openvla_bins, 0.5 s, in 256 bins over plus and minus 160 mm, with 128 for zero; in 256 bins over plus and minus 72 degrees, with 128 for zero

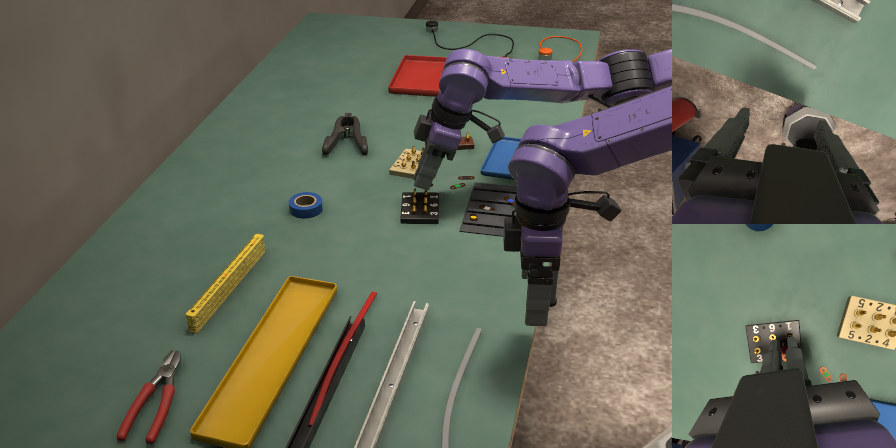R 157 -81 1621, -29 80 53, 3 -54 84, 12. L 274 95 1236, 5 84 55, 13 -55 83, 94. Camera 880, -5 -84 -55

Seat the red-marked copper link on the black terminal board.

125 127 131 128 131 129 26 128 128 128 128 128 128 255
